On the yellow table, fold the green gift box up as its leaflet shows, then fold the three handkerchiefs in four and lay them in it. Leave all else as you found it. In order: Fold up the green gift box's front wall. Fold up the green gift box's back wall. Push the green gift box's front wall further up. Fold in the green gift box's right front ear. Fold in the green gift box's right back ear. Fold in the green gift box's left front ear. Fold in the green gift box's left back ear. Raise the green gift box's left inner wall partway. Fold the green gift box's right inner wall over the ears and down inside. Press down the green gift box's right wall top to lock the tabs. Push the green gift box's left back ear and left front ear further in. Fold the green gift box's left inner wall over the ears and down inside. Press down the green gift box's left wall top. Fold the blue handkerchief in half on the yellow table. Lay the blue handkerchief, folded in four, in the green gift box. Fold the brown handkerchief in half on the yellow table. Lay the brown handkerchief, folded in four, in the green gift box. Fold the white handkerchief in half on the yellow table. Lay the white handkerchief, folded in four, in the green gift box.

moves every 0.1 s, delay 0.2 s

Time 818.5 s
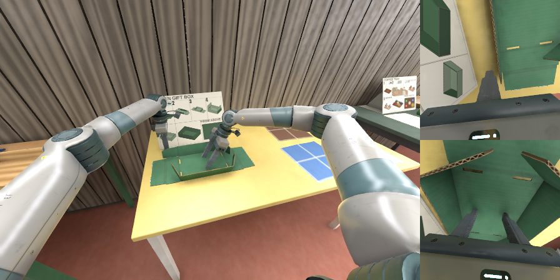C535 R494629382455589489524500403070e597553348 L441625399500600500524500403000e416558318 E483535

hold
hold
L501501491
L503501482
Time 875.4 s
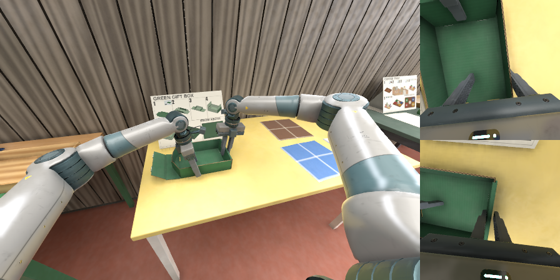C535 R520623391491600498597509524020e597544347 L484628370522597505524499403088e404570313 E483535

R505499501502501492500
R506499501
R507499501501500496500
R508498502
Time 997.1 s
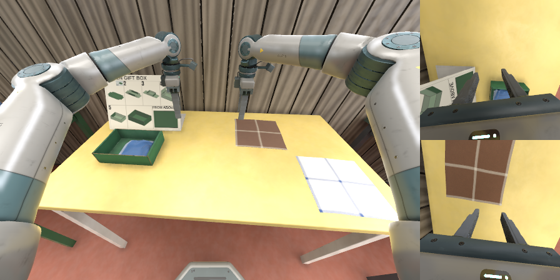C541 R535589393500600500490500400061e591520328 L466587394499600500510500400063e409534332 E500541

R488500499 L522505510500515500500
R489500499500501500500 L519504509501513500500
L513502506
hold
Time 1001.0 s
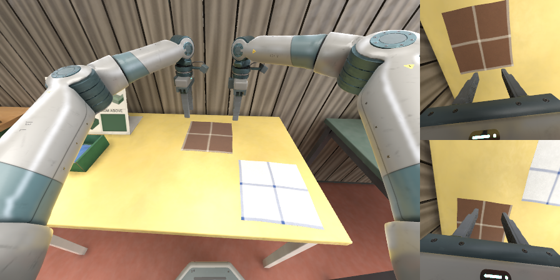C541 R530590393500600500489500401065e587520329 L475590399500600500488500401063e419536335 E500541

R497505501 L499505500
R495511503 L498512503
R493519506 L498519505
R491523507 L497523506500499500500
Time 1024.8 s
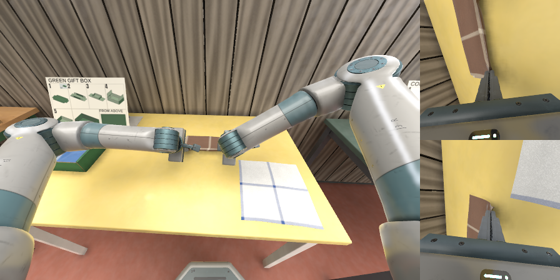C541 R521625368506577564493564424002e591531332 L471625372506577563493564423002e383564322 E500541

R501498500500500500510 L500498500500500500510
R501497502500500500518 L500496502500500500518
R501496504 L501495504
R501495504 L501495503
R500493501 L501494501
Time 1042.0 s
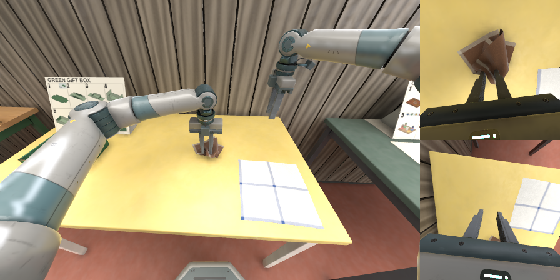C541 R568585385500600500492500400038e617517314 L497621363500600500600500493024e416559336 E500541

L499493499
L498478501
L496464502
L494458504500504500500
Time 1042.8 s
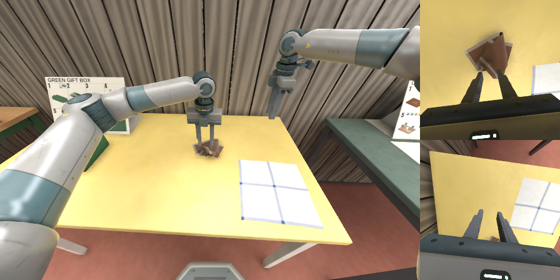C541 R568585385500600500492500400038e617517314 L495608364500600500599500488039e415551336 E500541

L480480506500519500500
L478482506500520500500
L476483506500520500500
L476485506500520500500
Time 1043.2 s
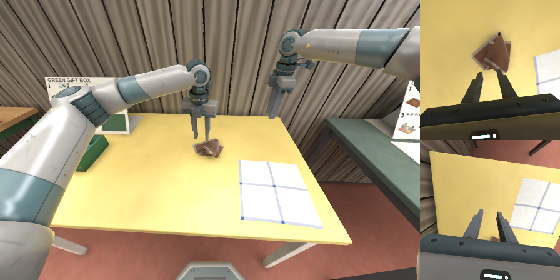C541 R568585385500600500492500400038e617517314 L490601367501600500595499469039e411547335 E500541

L476487507500520500500
L477490507500520500500
L477492507500520500500e485493494
L478494506500520500500e485487493
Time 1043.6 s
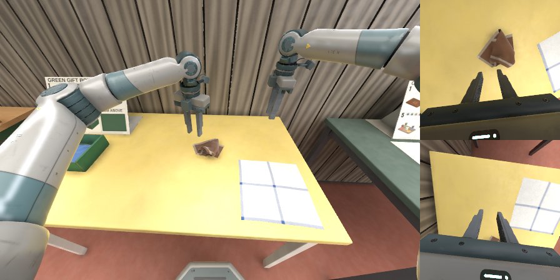C541 R568585385500600500492500400038e617517314 L482596369501600499585499448039e406545333 E500541

L480496506501520500500e487489494
L483497505501520500500e491494496
L485499506500520500500e493499497
L486499506500520500500
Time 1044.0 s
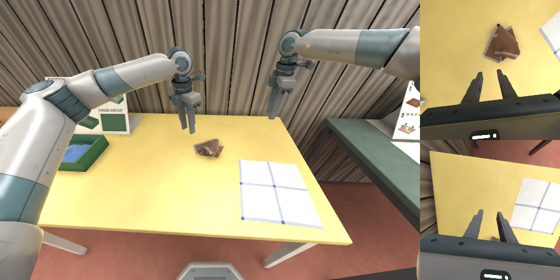C541 R568585385500600500492500400038e617517314 L475595371501600500572499430039e401542331 E500541

L487499505500519500500
L490499503500514500500
hold
hold
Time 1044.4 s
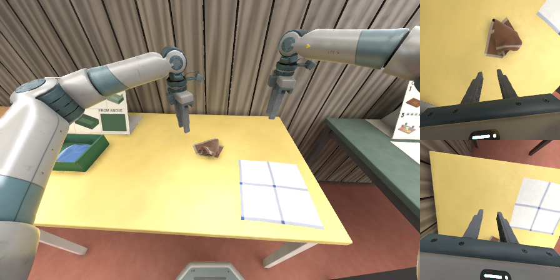C541 R568585385500600500492500400038e617517314 L471594373501600499555499416039e399542330 E500541

hold
hold
hold
hold
L500499499
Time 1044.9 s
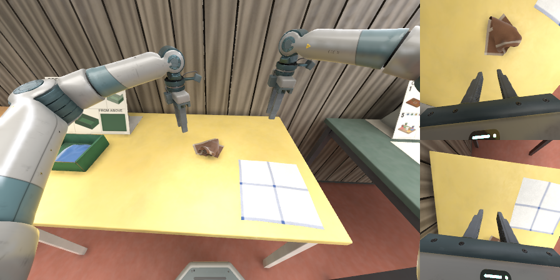C541 R568585385500600500492500400038e617517314 L470594374501600499551499414039e399542330 E500541

L501499499
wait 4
L503504500501502500500
L507509500501503500500
L511515501501505501500
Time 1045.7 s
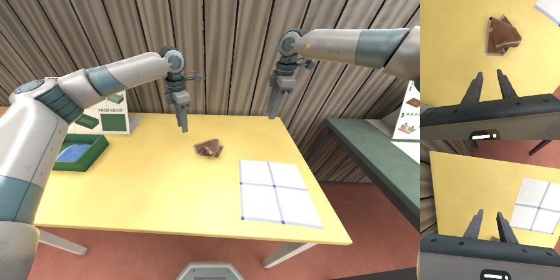C541 R568585385500600500492500400038e617517314 L471594374501600499551499414039e399542330 E500541

L512519501500506501500
L513522501500507500500
L513524501500508500500
L513525502501509500500
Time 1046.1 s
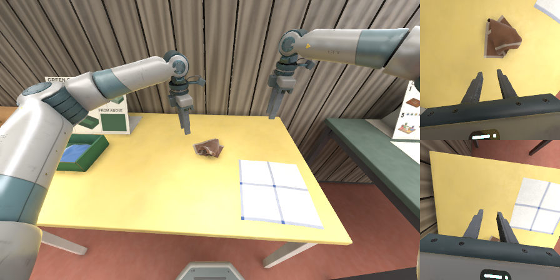C541 R568585385500600500492500400038e617517314 L474599374500600500546500411039e402546332 E500541

L511527501501509500500
L510528501501509500500
L508529500501508500500
L506529499500506500500
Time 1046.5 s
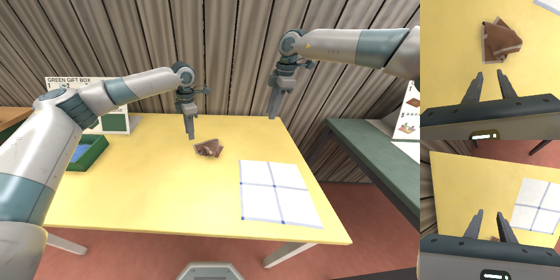C541 R568585385500600500492500400038e617517314 L478608375500600500537500407039e405551333 E500541

L504528499
L503527499e503513501
Re498503502 L502525500e502513501
L501522500
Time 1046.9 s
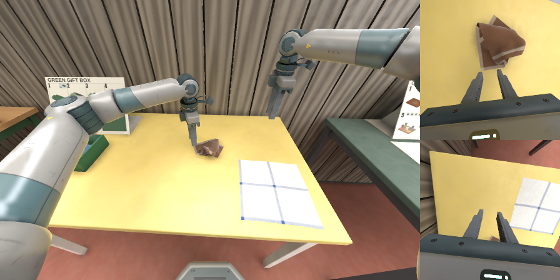C541 R568585385500600500492500400038e617517314 L480618375499600500531500405039e406556334 E500541

L501519499
L500513498
hold
hold
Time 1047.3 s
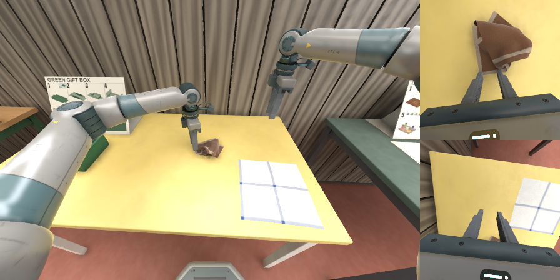C541 R568585385500600500492500400038e617517314 L481625375499600500531500405039e407559334 E500541

hold
hold
L499500500
L499501500
hold
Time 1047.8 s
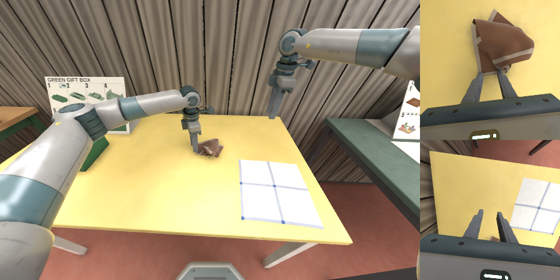C541 R568585385500600500492500400038e617517314 L481626375500600500531500405039e407559334 E500541

L500501499
hold
L500501499
L500501499500500500492
hold
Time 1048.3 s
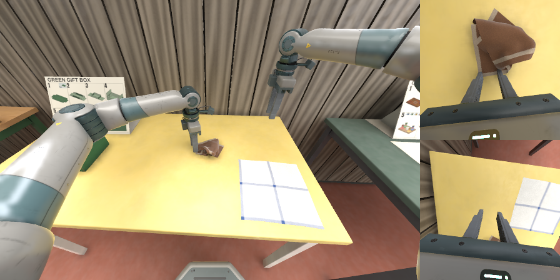C541 R568585385500600500492500400038e617517314 L481626376500600500531500405039e407560334 E500541

L499502499
hold
L499502499500500500494
hold
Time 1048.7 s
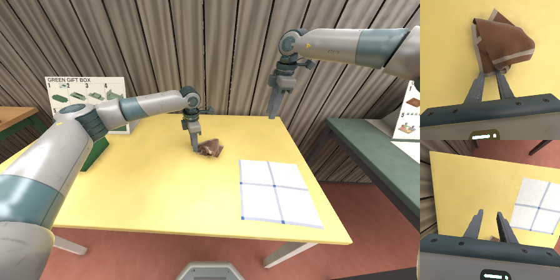C541 R568585385500600500492500400038e617517314 L481626376500600500531500405031e407560334 E500541

hold
hold
L499502499501500500494
hold
hold
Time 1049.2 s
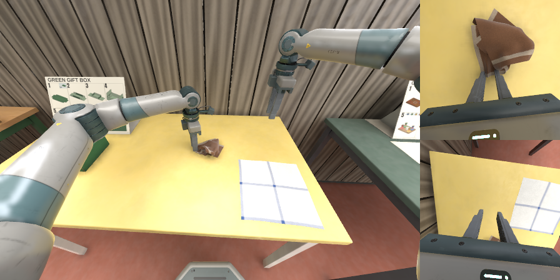C541 R568585385500600500492500400038e617517314 L481626376500600500531500405020e407560334 E500541

hold
L499502499500500500494
hold
hold
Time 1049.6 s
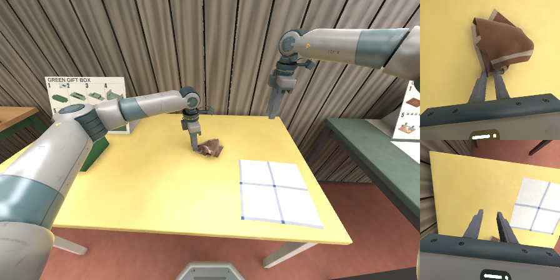C541 R568585385500600500492500400038e617517315 L481626376500600501531501405014e406560334 E500541

hold
L499502499500500500495
hold
hold
hold
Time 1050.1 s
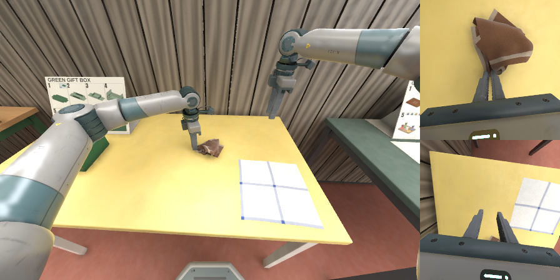C541 R568585385500600500492500400038e617517314 L481626376500600501531501405008e406560334 E500541

L499503498500500501495
hold
L499502498
hold
hold
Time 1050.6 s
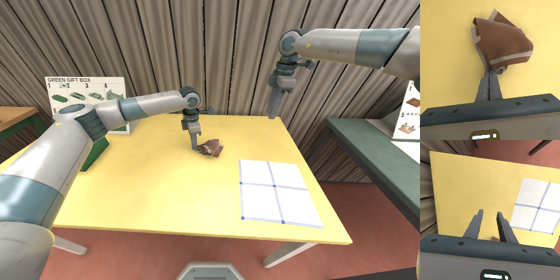C541 R568585385500600500492500400038e617517314 L481626376500600501531501405002e406560334 E500541

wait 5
L499503498
hold
L499502498
hold
hold
hold
L499503498
hold
L499502498
hold
hold
hold
L499503498
hold
L499502498
hold
hold
hold
L499503499
hold
L499502498
hold
hold
hold
L499503498
hold
L499502498
hold
hold
hold
L499503499
hold
L499502498
hold
hold
hold
L499503498
hold
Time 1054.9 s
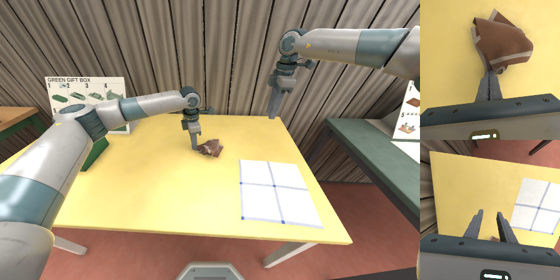C541 R568585385500600500492500400038e617517314 L481626376500600501531501405002e407560334 E500541

L499502499
hold
hold
L499503498
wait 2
R493501497500502500500 L499498499
R486504496500503500500 L498493499499500500500
R478507494500504500500 L496488499
R474509493500504500500 L495484500
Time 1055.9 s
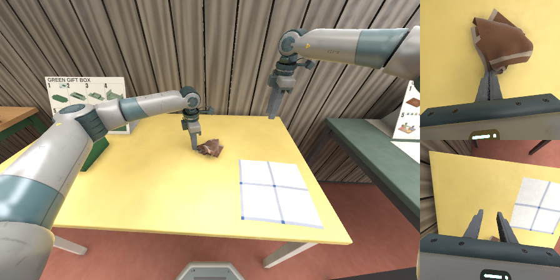C541 R566585384500600500490500400038e616517315 L481626376499600500531501405002e407560334 E500541

R471510492500505500500 L493484500500501499500
R469511491500506500500e484499510 L492485501500503500500
R467512491500507500500 L490486502500505500500
R465512491500507500500 L488487502500506500500
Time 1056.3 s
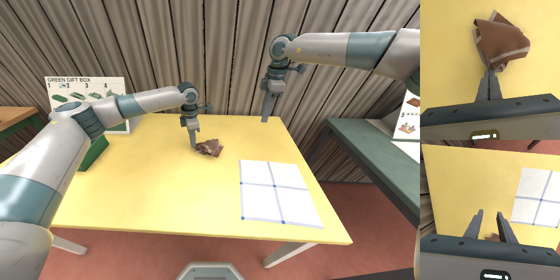C541 R558589382500600500485500401038e613517317 L479622376500600500530500405002e405558333 E500541

R464513490500507500500 L485488502500506500500
R463513490500507500500 L482489502500506500500
R463514490500507501500 L479490503500506500500
R464513490500507501500 L477491503500506500500
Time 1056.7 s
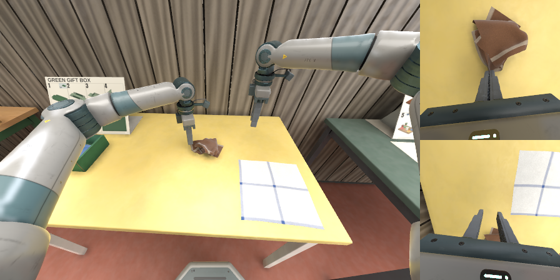C541 R546593380501600500477500403038e607517320 L475618377500600500523500403002e402556332 E500541

R465513490500506501500 L476492504500506500500
R466512491500506500500 L475493504500506500500
R468511491500506500500e477501510 L475494504500506500500
R470511492500506500500e478501509 L476496503500506500500
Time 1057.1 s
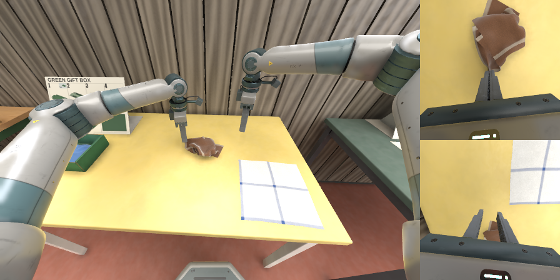C541 R535598377500600500470500405038e601518324 L467616378500600500517500401002e397555330 E500541

R474510493500505500500e480501508 L477497503500505500500
R478508493500504500500 L480498502500504500500
R485505495 L486498501
hold
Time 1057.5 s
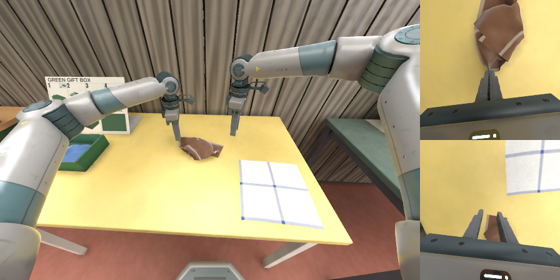C541 R526601375500600500464500407038e594517326 L460615380500600499511499401002e393554328 E500541

hold
hold
hold
hold
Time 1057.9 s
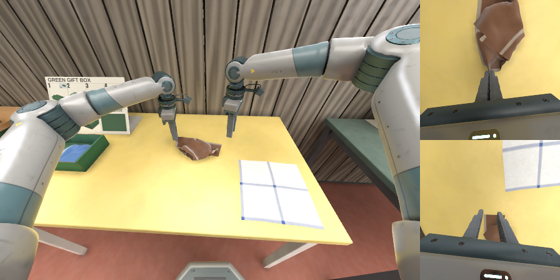C541 R524602374500600500463500407038e593517327 L458615380500600499510499400002e391555327 E500541

hold
R501499499
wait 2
R499503499
R496507499500499500500
R494512498500498500500
R493514498501497501500
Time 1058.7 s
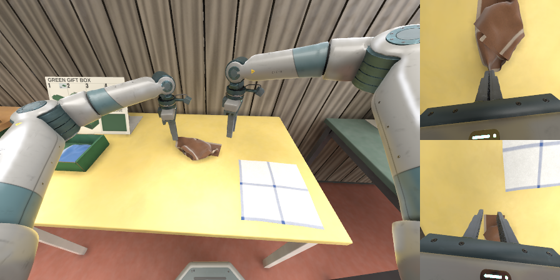C541 R524603374500600499464500407038e593518327 L458615380500600499510499400002e391554327 E500541

R492516498501497501500
R492518498501496501500
R492520499500496500500
R492521499500496500500
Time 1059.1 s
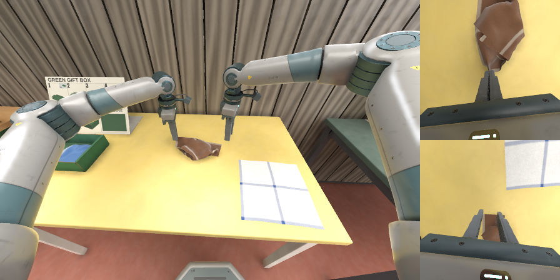C541 R521608374500600500467500406038e591521328 L458615380500600499510499400002e391554327 E500541

R492521499500496500500
R493522499500496500500
R494523499
R495523499501497500500
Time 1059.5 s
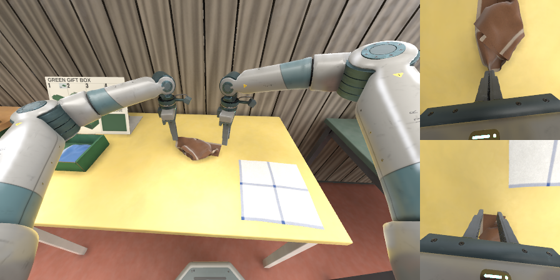C541 R519615374500600500471500404038e589525331 L458615380500600499510499400002e391554327 E500541

R496524499
R497522500
R496517500
R493511501
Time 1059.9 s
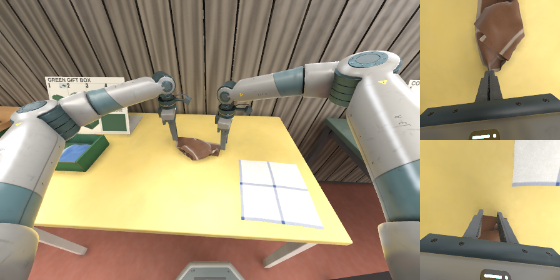C541 R517623374500600500474500404038e587530332 L458615380500600499510499400002e391554327 E500541

R489505502e487504504
R487502502
R490500502
hold
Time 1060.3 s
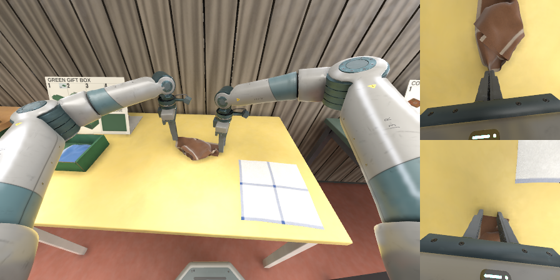C541 R514626375500600500474500404038e584531333 L458615380500600499510499400002e391554327 E500541

hold
hold
hold
R500500499
R500502499
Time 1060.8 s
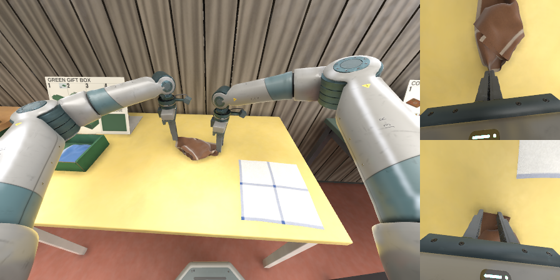C541 R513626375500600501474500404038e583531334 L458615380500600499510499400002e391554327 E500541

R500503499
R501503499
R501504499
R501503499500500500492
hold
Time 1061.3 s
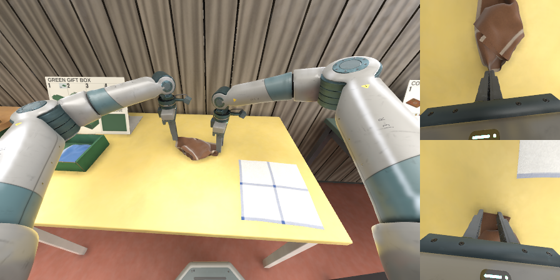C541 R513627375500600501474500404038e583532334 L458615380500600499510499400002e391555328 E500541

hold
R501502499
R501502499500500500493
hold
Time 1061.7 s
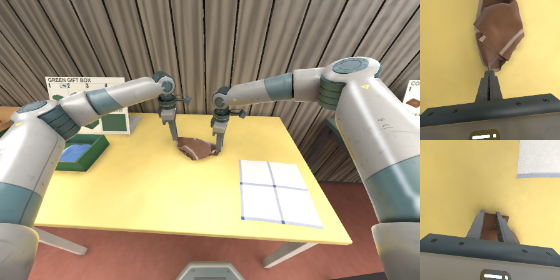C541 R513627375500600500474500404030e583532334 L458615380500600499510499400002e392555328 E500541

R501502499500500500493
hold
R501503499500500500493
hold
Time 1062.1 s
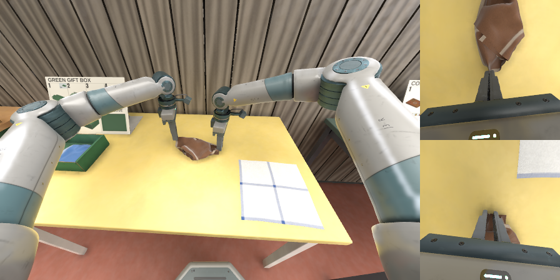C541 R513627375500600500474500404017e583532334 L458615380500600499510499400002e392555328 E500541

R501502498500500500495
R501502498500500500495 L500499500
hold
hold
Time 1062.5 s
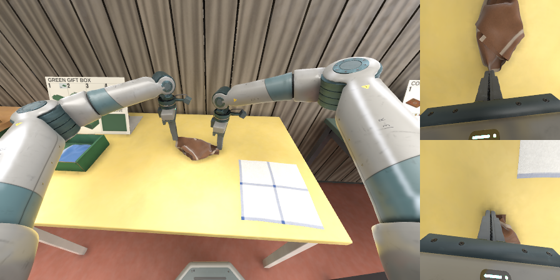C541 R513627375499600501474500404002e583532334 L458615380500600499510499400002e392555328 E500541

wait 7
R501503498
hold
hold
R501502498
hold
hold
R501503498
hold
hold
R501502498
hold
hold
hold
R501503498
hold
hold
R501502498
hold
hold
R501503498
hold
hold
R501502498
hold
hold
hold
R501503498
hold
hold
R501502498
hold
hold
hold
R501503498
hold
hold
R501502498
hold
hold
R501503498
hold
hold
R501502498
hold
hold
R501497499 L501495500
R502491499499498499500 L502490500500501500500
R503484500500497500500 L503486501
R503479500500496500500 L503483501501502500500
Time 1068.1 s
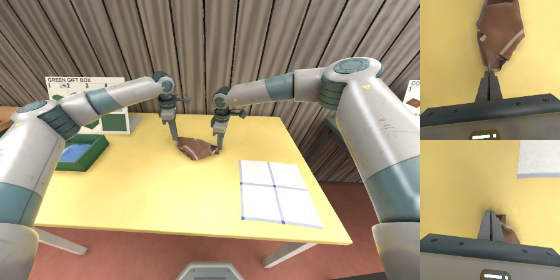C541 R513627375499600500474500403002e583532334 L458614380500600499510499400002e392554328 E500541

R503476500500496500500 L503482501e505488502
R503474501500496500500 L504480502
R504473502500496499500 L504479502500501500500
R505472503500496499500 L504478503500502501500
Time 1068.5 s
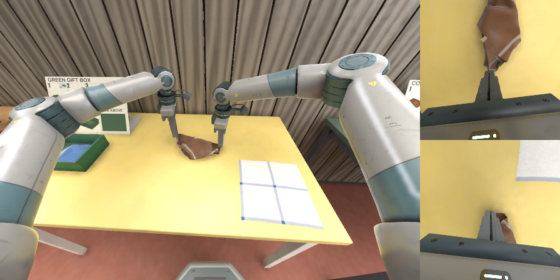C541 R514620376500600500478500402002e584528333 L459609381500600500508500400002e393550328 E500541

R505470503499496500500 L504477503
R505469503499495500500 L504476504
R506469503500495500500 L503476504500501500500
R506469504500495500500e500486496 L504475504
